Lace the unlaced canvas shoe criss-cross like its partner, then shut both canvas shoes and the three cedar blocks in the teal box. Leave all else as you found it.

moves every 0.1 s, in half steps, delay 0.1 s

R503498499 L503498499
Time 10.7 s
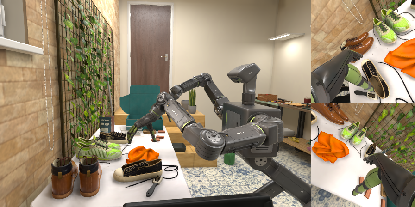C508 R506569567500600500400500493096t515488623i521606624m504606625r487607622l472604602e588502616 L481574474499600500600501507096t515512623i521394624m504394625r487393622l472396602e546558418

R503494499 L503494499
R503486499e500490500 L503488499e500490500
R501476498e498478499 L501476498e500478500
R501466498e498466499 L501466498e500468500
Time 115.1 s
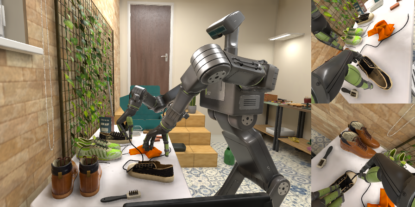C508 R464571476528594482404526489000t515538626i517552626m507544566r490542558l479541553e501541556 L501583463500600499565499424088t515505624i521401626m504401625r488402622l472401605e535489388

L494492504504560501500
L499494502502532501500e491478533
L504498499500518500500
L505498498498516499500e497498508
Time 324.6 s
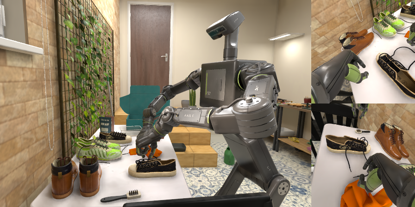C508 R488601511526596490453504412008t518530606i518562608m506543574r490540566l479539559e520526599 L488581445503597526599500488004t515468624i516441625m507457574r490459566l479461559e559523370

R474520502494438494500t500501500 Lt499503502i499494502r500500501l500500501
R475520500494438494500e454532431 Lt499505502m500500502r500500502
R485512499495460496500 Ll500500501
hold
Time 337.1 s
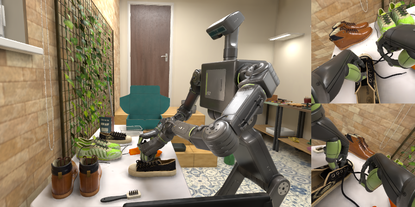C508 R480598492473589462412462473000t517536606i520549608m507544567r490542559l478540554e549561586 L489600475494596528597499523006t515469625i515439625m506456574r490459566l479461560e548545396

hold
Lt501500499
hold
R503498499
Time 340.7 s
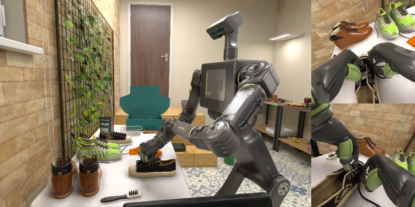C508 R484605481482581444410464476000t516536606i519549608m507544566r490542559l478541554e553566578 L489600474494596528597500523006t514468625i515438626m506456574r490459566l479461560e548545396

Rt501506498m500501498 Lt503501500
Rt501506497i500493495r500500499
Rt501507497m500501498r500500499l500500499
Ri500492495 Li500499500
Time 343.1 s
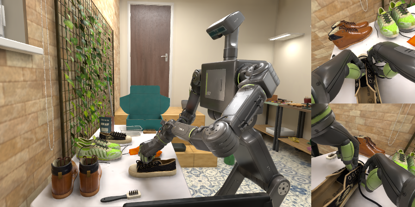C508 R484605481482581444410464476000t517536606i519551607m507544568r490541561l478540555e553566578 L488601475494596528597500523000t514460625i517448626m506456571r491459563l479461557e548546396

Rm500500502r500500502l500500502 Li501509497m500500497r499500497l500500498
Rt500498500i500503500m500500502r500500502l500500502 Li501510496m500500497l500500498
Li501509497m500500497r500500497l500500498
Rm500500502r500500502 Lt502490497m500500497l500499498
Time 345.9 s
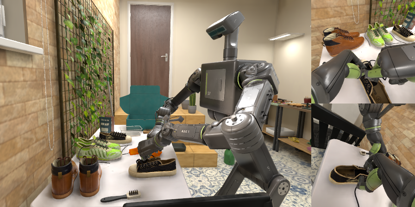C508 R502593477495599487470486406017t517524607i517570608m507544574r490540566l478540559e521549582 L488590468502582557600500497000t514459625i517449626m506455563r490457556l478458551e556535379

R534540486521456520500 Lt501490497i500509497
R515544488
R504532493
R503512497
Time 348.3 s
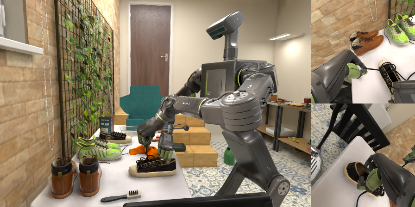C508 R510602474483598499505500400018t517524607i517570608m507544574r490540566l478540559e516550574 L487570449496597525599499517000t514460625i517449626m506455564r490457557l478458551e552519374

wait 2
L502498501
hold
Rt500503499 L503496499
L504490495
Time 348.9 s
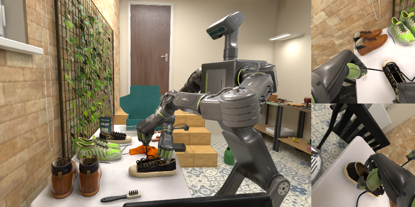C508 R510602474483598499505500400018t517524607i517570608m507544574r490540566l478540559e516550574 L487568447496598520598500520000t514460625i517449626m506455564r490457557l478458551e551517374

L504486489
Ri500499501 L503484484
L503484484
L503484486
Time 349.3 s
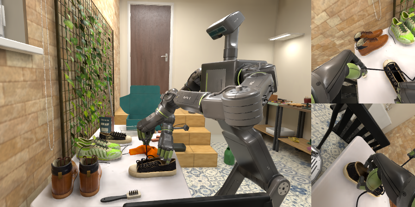C508 R510602474483598499505499400017t517524606i517570608m507544574r490540566l478540559e516550574 L487566445496598520598500520000t514460625i517449626m506455564r490457557l478458551e553516372

L503484486
L505484487
L505484487
L505484487
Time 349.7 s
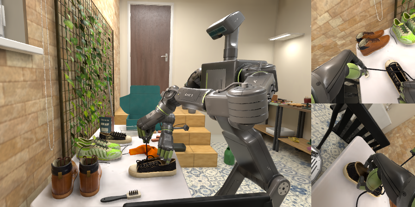C508 R510602474483598498505499400017t517524606i517570608m507544574r490540566l478540559e516550574 L488563442496598520598500520000t514460625i517449626m506455564r490457557l478458551e555514371

L505484487
Ri500499500 L505484487
L502486488t502487496i502511496m500500499r500500499
L503490492t502486495i502513495
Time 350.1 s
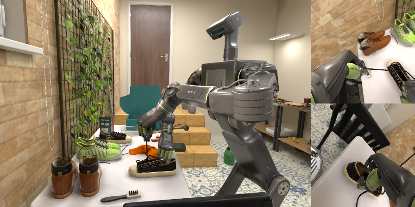C508 R510602474483598498505499400017t517524606i517570608m507544574r490540566l478540559e516550574 L488560439496598520598500520000t514460625i517449626m506455564r490457557l478458551e557512369

Lt503484494i503514494r500499499
Lt503482493i503516493
Lt503481492i503518492
Li500518492
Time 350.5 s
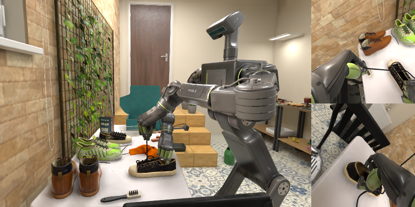C508 R509602474483598499505499400017t517524606i517569608m507544574r490540566l478540559e516550574 L488559438496598520598500520000t516458625i520449626m506455563r490457556l478458551e557512368

hold
L502500501
Lt503481493
hold
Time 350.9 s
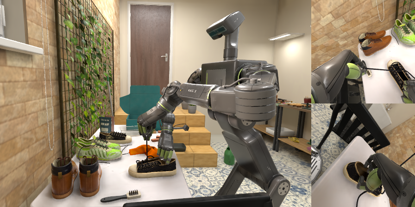C508 R509602474483598499505500400017t517524606i517569608m507544574r490540566l478540559e516550574 L488559438496598520598500520000t514458624i518449625m506455563r490457556l478458551e557512368

hold
L501496496
L502492494
L501490490
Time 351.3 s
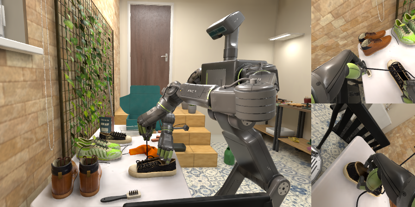C508 R509602474483598499505499400017t517524606i517569608m507544574r490540566l478540559e516550574 L488559438496598520598500520000t514458625i518449626m506455563r490457556l478458551e558512368

L501492490
L501492490
L503490491
L503490491
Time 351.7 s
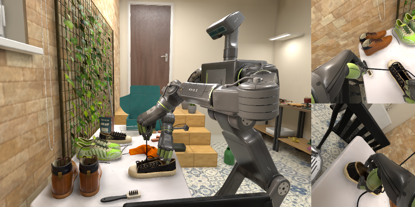C508 R509602474483598499505500400016t516525606i517569608m507544574r490540566l478540559e516550574 L488558436496598520598500520000t514458625i518449626m506455563r490457556l478458551e559511367

Rt501501500 L503492492
hold
L501496498
Rt501500500
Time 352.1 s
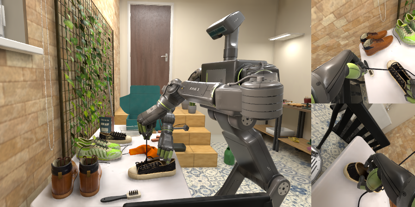C508 R509602474483598499506500400016t516526606i517570608m507544574r490540566l478540559e516550574 L488557434496598520598500520000t514458625i518449626m506455563r490457556l478458551e560510366

hold
L502496501
Rt501500500 L501502503500496500500
Rt501499500 L496530511500470500500e473518518
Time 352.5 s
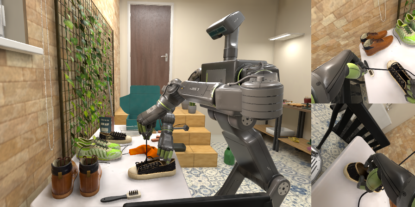C508 R509602474483598499506499400016t517525606i517570608m507544574r490540566l478540559e516550573 L488557434496598520598500520000t514458625i518449626m506455563r490457556l478458551e560510366

L492562523500442500500e445546545
L490578528500428500500e431564565
Rt499500500 L492580531500424500500e431568580
L492578531497424501500
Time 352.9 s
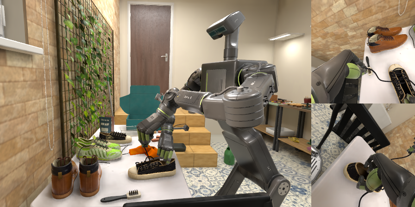C508 R509602473483598499505500400017t518525606i517569608m507544574r490540566l478540559e516551573 L486568438490598519585499552000t514458625i518449626m506455563r490457556l478458551e551519375

R502498505t500505500i501495500 L492578529497426501500
R501480511 L497580520498430499500
R498458518500496500500i500495500 L507578511498438499500
R492456525503476499500i500497500 L523576487500462500500t502487495i501513495e510542527
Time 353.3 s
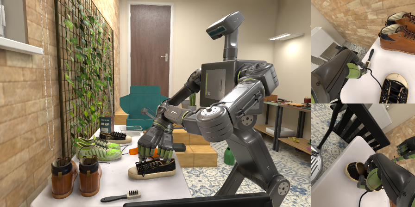C508 R509601475483599499505500400012t518528606i518566608m507544574r490540566l478540559e516550574 L484585443482598510545500589000t514458625i518449626m506455563r490457556l478458551e541534393

R485468526504456495500t500501500 L540572463t502488496i501511496e534526482
R481480525504444495500t500502500 L548568451500498500500t502486495i501513495e545520462
R479488525504438495500t500500499i501497499m500500499l501500500 L553564455t502491497i501509497
R478492526504436493500t500501500i500499500m499500500 L553554467
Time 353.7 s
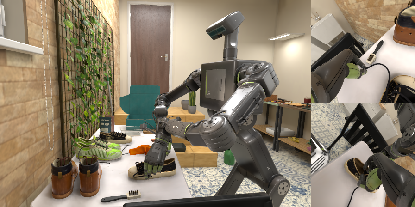C508 R506594480486599496533501406008t518530606i518563608m507544574r490540566l478540559e509538578 L491601437480598506529500596000t513459625i517449626m506455563r490457556l478458551e546541394

R478494526504434493500i500498499m500500499 L550542483
R479498525504434493500i500501501m500500501 L532522494t502494498i501504498m500500503r500501502l500500501
R479504525504434495500i500501500 L515502499t502502499i500496500m500501507r500502505l500501503
R479508525505436498500 L516472497t501507500i498488501m500501508r500504507l501502507
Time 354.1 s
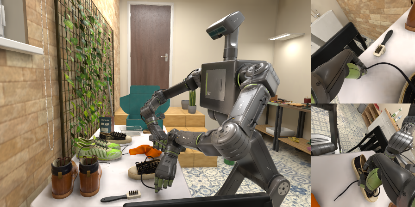C508 R502593486493600494573501432006t518531606i518561607m506544574r490540566l479540559e503533574 L500611432480598507530499596000t514460625i517449625m506455563r490457556l478458551e554545389

R481512525507436498500 L529448495t501507500i498486501m500500506r500502507l501502506e505482479
R482516523507436498500 L538436494t501506499i498486499m500500505e506478475
R480520523509434499500 L537438496t501503500i500496498r500500502l500500502e506480477
R482520523509436499500 L522462497r500500502
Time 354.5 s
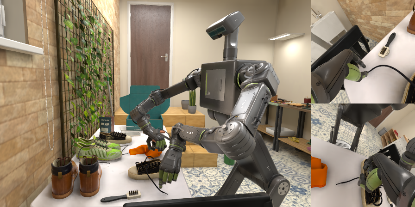C508 R497596491498600495596500474006t518531606i518562607m506544575r490540566l479540559e498532564 L505602431480598507530499596005t515467625i515439626m506456572r490460564l479461558e555542385

R482518523506440500500 Li500502500l500500501
R489512515504462499500 L502498501t500499500
R496502505502486501500
hold
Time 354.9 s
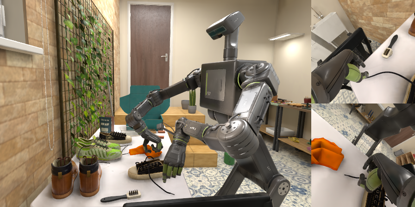C508 R494600496501600500599499514006t518531606i518562607m506544575r490540566l479540559e495532554 L508597431481598507529499596006t515468625i515438625m506456574r490460566l478461559e556541383

R502498501
hold
hold
hold
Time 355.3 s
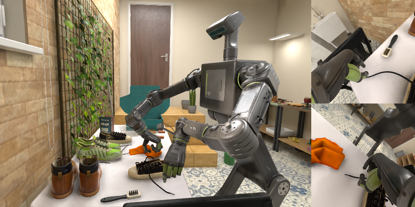C508 R494600496500600500599500514006t518531606i518562607m506544575r490540566l479540559e495532554 L508597431481598507529499596005t515468625i515439625m506456574r490460566l478461559e556541383

R503528492500462500500
R503556484500424500500
R504564482502418501500
R501556485501432503500 L501498498499500502500
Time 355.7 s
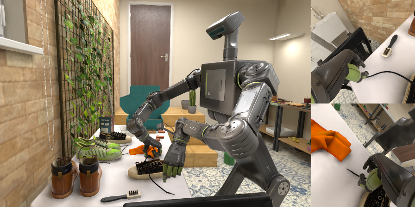C508 R494608494501600500588499548006t518531606i518562607m506544575r490540566l479540559e495534546 L508597431481598507529499596005t515468625i515439625m506456574r490460566l478461559e556541383

R501544492499460502500e507510456
R503532499t500505500i500495500e506508477
R501518503
R501506503
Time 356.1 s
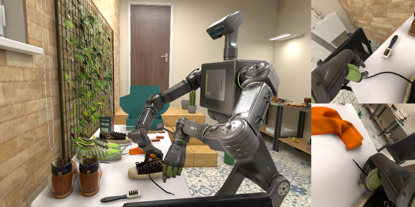C508 R494617492500600500574500568003t518534606i518560607m506544575r490540566l479540559e497537536 L508597431480598506530500596005t515468625i515439625m506456574r490460566l478461559e556541383

Ri500496501
hold
Rt500501500i500497501
Rt500496500i500496501
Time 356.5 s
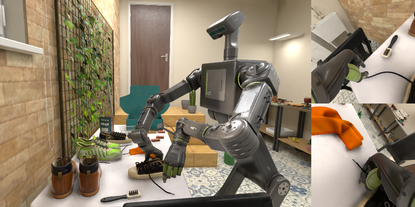C508 R494617492500600500574500568000t518537606i519556607m506544575r490540566l479540559e497537536 L508597431480598506530500596005t515468625i515439625m506456574r490460566l478461559e556541384

hold
Ri500497501
Ri500497501
Ri500497501
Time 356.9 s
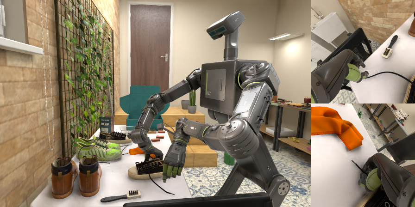C508 R494617492500600500574500568000t518533606i519552606m506544575r490540566l479540559e497537536 L508597431480598506530500596005t515468625i515439625m506456574r490460566l478461559e556541384

Ri500497501
Ri500497501
Ri500499501
Rt500503499i500499500m500500499
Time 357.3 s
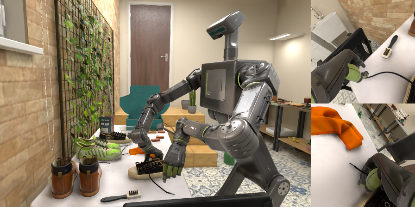C508 R494617492500600500574500568000t518533606i520549607m506544575r490540566l479540559e497537536 L508597431480598506530500596005t515468625i515439625m506456574r490460566l478461559e555541384

Rt500506498i500497498m500500497r500500497l500500498
Rt500507498i501496498
Rt500506498i501495498m500500497r500500497l501500497
Rm500500497r500500497
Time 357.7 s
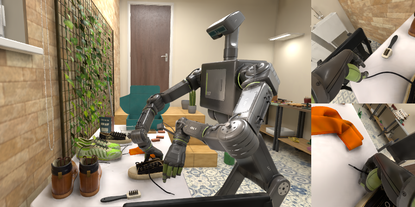C508 R494617492500600500574500568000t518535605i520550606m506544572r490540564l479540558e497537536 L508597431480598506530500596005t515468625i515439625m506456574r490460566l478461559e556541383

Rm500500497r500500497l501500498
Rm500500497r500500497l500500498
Rm500500497r500500497l500500498
Rm500500497l500500498
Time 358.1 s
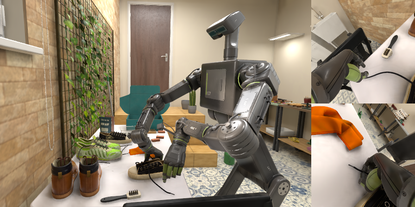C508 R494617492500600500574500568000t518536605i520550606m506544568r490540560l479540555e497537536 L508597431480598506530500596005t515468625i515439625m506456574r490460566l478461559e556541383

R501498503m500500497r500501497l500501498
R501494503m500500497l500501498
R501492503t500506498i500494498m500500497l500501498
R502488501m500501498r499501499
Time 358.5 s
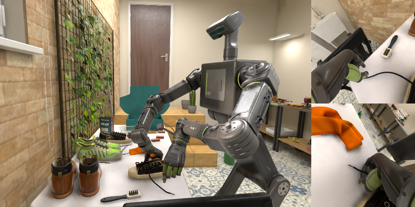C508 R494617492500600500574500568000t518535606i520549607m507544565r490541557l479541552e497537536 L508597431480598506530500596005t515468625i515439625m506456574r490460566l478461559e556541383

R502480501t500507497i501494497l500501499
R502474501m500501499r499501499
R502482501i501494496r500501499
R501492503r500502499
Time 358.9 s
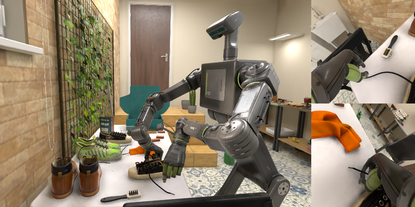C508 R494613492500600500574500567000t518535606i520549607m507545563r490542556l478542551e496536537 L508597431480598506530500596005t515468625i515439625m506456574r490460566l478461559e556541383

hold
R502498501
hold
hold
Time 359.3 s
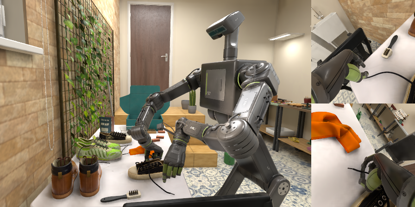C508 R494613492500600500574500567000t518535606i522549607m507545562r490543556l478542551e496535538 L508597431480598506529500596005t515468625i515439625m506456574r490460566l478461559e556541383

hold
hold
hold
R502470501
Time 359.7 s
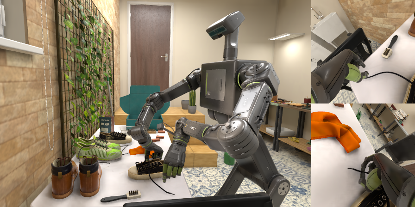C508 R494613492500600500574500567000t518535606i522549607m507545562r490543556l478542551e496535538 L508597431480598506529500596005t515468625i515439625m506456574r490460566l478461559e556541383

R500444500500504500500
R492440499498524495500
R488452498494548492500
R482460498493564489500e495488539
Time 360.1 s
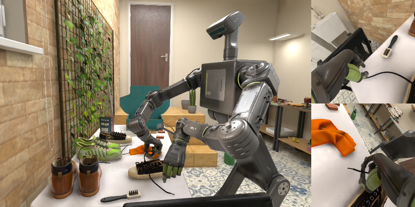C508 R493603492502600498582499558000t518535606i522549607m507545562r490543556l478542551e494532541 L508597431480598506530500596005t515468625i515439625m506456574r490460566l478461559e556541383

R479466495491570489500
R477468494489574488500
R479470495489574488500
R480470495489574488500
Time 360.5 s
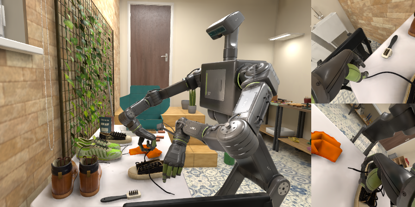C508 R488596490507599489599493508000t518535606i522549607m507545562r490543556l478542551e494531550 L508597431480598506530500596005t515468625i515439625m506456574r490460566l478461559e556541383

R481470494489574488500
R481472494487576494500e522500573
R483472494485574499500e527496581
R485470495485574501500e536498582
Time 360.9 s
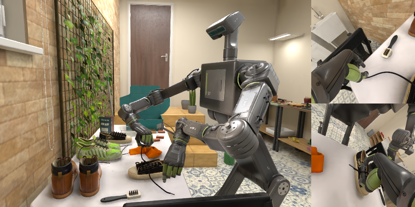C508 R483590488504597478588486455000t518535606i522549607m507545562r490543556l478542551e498532564 L508597431480598506530500596005t515468625i515439625m506456574r490460566l478461559e556541383

R485472495484574503500e541498579 L500494506502504501500
R487474494484574503500e543496574 L487470532508524501500
R489478494484574503500e541490567 L472448558516544501500
R492486497484568503500 L465446564518548502500
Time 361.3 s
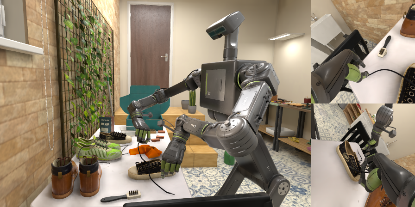C508 R479584487487594470551480416000t517536606i522549607m507545562r490543556l478542551e506531581 L506593436481597513541496591005t515468625i515439625m506456574r490460566l478461559e555539383

R498494499486562504500t501507497 L469458559518546502500
R503498499490556505500 L474474552516540501500
R505498498492544506500 L479492542513532500500
R507502498494536506500e537540510 L483506537510526501500e493494502
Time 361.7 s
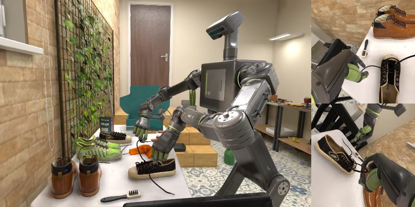C508 R477583487471591471512474404000t518536606i522549607m507545562r490543556l478542551e513529591 L500586449487595530567486573005t515468625i515439625m506456574r490460566l478461559e552534382

R507504498496536507500e552570501 L482508534510524501500e493494502
R506506502497540508500 L481512536512526502500e495498502
R507510504497548509500e578594482 L479518542512530502500
R509516505496552511500 L478522545514534503500
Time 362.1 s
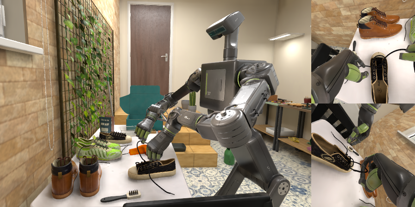C508 R478585488459589478486471405000t518536606i522549607m507545562r490543556l478542551e523540592 L496589458494592539580482557005t515468625i515439625m506456574r490460566l478461559e550533382

R510522508496558511500 L481516536512526502500
R510526508495566513500 L492508516506512500500
R511528504495562513500
R511526493499540508500
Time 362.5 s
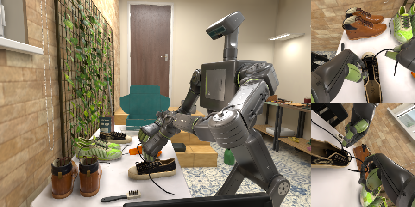C508 R480590490447585496450465421000t518536606i522549607m507545562r490543556l478542551e546562582 L493592464500589545588479542005t515468625i515439625m506456574r490460566l478461559e549534384

R509522486501518504500
R503512491501506503500
hold
hold
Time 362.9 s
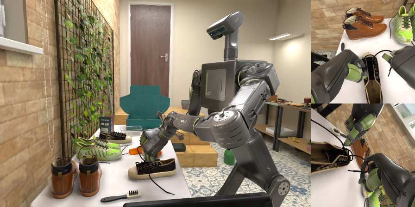C508 R481594489444583504441463428000t518536606i522549607m507545562r490543556l478542551e558571571 L493592464500589545588479542005t515468625i515439625m506456574r490460566l478461559e549534384

R504498499
hold
hold
hold
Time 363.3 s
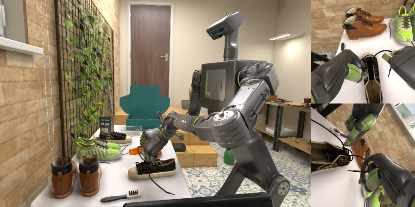C508 R481594489444583504441464428000t518536606i522549607m507545562r490543556l478542551e558571571 L493592464500589545588479543005t515468625i515439625m506456574r490460566l478461559e549534384

hold
R497496501486510491500 L499494515502500505500t500495500i501504500
R494494504472518482500 L499488529503500510500
R496492505467520478500 L498486537505500510500t500495500i501504500
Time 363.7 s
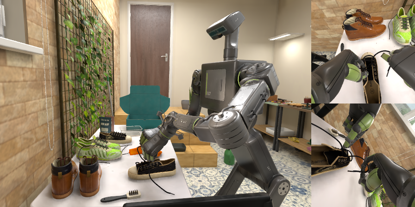C508 R480594489448586500436461434000t518536606i522549607m507545562r490543556l478542551e559571570 L492591466498589546588480542002t515466625i516440625m506456574r490460566l478461559e549534384

R496492505470520477500 L497484535505498510500t500495500i500504500
R494492506470522477500 L495486532505498510500t500495500i500504500
R496494505469522479500 L497486535505498510500t500495500i500504500e489510520
R496494505467520478500 L497486535504498512500i501505500e489508520
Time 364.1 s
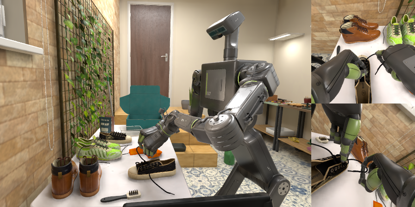C508 R480593490462592487420460455000t518536606i522549607m507545562r490543556l478542551e562572567 L491588474491586549589485543000t515460625i516445625m506456574r490460566l478461559e547538388

R496494505471518480500 L497486535504500512500t500496499i501503499r500500499
R499496504481512487500 L497486533505500510500t501490496i502509496m500500498r500499498l501500498
L497486533505498510500t500490497i501509497m500500497r500500497
L497486533505498510500t500494498i500504498m500500497r500500497l501500497
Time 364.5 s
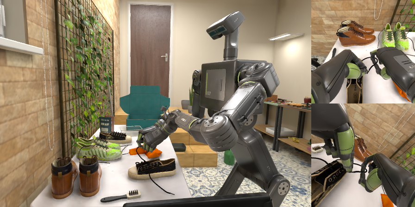C508 R479593490471592474411464471000t518536606i522549607m507545562r490543556l478542551e565573565 L490585481484584552590491543000t515458624i517448626m506456573r490460565l479461558e545540393

L496488530505500510500i500505498m500500497r500500497
L498498512t501491498i501508497m500500497l500499498
L500510494t502485495i503514495m500500497r500499498l500499498
L501516485t502481493i503518493m500500497r500499497l500500498
